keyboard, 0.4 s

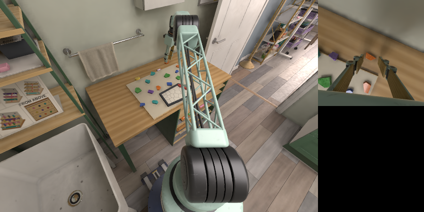R 93 730 1214, -11 99 8, 63 0 78, 61. Base. Camera 785, 0 77 63, 100 0 0

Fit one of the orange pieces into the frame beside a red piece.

> a1 f8 w1
